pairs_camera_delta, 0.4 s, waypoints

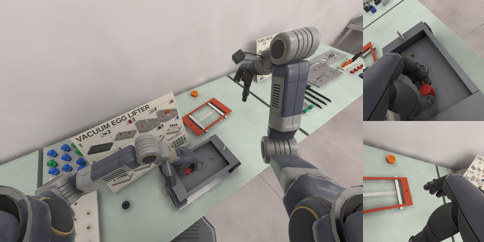R 231 -128 539, 0 61 79, 0 -79 61, 96, tips 15 -12 123, 21 106 124, 4 106 125, -13 107 122, -28 104 102. L 24 203 561, 7 73 68, -90 34 -27, 14, tips 16 -33 124, 24 -62 125, 6 -62 125, -10 -43 56, -22 -42 50. Base. Head 0 52. Camera 674, 0 -61 -79

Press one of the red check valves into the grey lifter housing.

R: position x=+0 y=+0 z=+0 rotation rx=+0.1 ry=+0.0 rz=+0.0 | L: position x=-2 y=+6 z=+12 grip=-14 thumb thumb_x=+1 thumb_y=-10 thumb_z=-3 index index_x=-2 index_y=+7 index_z=-2 middle middle_x=+0 middle_y=+5 middle_z=-2 ring ring_x=+0 ring_y=+0 ring_z=+0 little little_x=+0 little_y=+0 little_z=+0 | base forward=+0 left=+0 turn_left=+0.0 | head pan=+0.0 tilt=-0.1
